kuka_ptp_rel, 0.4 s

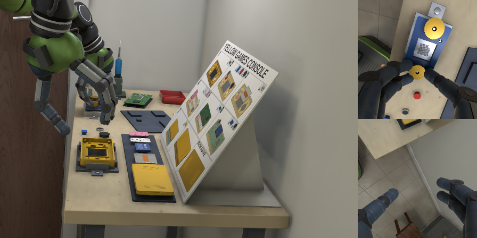R joints -12 -5 105 9 -112 13, 455 -122 189, 44 10 -89, 90 -3 44, 59, tips 0 -38 145, 12 38 147, -12 38 147. L joints 72 -6 81 33 -47 124, 237 560 45, 0 -1 -100, 83 55 -1, 16, tips 0 19 144, 12 -16 146, -12 -12 146. Torso joints 832. Base. Camera 761 -968 443, -17 95 -26, 97 20 9

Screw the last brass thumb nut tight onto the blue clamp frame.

R: PTP_REL {A1 0.07, A2 0.16, A3 -0.23, A4 0.01, A5 0.01, A6 -0.07}
R: GRIP(59.4)
L: PTP_REL {A1 -0.17, A2 0.04, A3 0.04, A4 -0.19, A5 0.02, A6 0.27}
L: GRIP(20.9)
L: SET_thumb({thumb_x 0.0, thumb_y 2.7, thumb_z 0.6})
L: SET_index({index_x 0.0, index_y -2.6, index_z -0.4})
L: SET_middle({middle_x 0.0, middle_y -3.3, middle_z 0.1})
